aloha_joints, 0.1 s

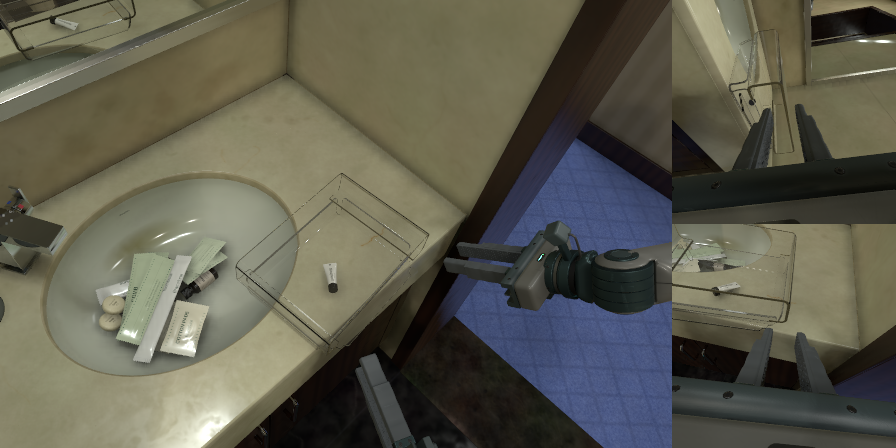R joints 76 28 -106 125 -162 54 -109, 540 73 891, 49 60 -64, 77 -63 0, 32. L joints -36 23 -41 137 85 65 -7, 336 236 897, 94 35 -1, 1 0 100, 32. Torso joints 720. Camera 79 358 1614, 58 -8 -81, 1 -99 11
[-0.626, 0.397, -0.714, 2.398, 1.480, 1.132, -0.123, 0.25, 1.318, 0.480, -1.844, 2.189, -2.823, 0.943, -1.894, 0.25, 0.720]

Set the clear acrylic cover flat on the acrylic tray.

done
